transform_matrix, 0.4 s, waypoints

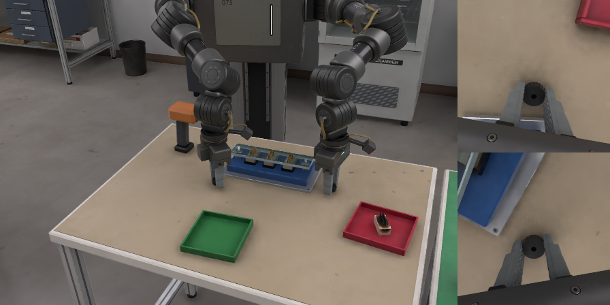R 630 -15 16, 0 -1 -100, 85 52 0, 27. L 626 282 15, 0 0 -100, 92 -39 0, 25. Camera 1684 246 744, -84 -18 -51, -18 98 -5
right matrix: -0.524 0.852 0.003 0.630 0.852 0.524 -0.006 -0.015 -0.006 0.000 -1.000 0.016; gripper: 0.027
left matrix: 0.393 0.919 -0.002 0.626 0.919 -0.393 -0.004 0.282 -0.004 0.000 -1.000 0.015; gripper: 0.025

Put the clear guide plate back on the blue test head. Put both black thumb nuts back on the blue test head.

right matrix: -0.656 0.754 -0.004 0.628 0.754 0.656 -0.005 -0.014 -0.001 -0.007 -1.000 0.069; gripper: 0.001
left matrix: 0.117 0.993 0.000 0.624 0.993 -0.117 -0.006 0.279 -0.006 0.001 -1.000 0.074; gripper: 0.001
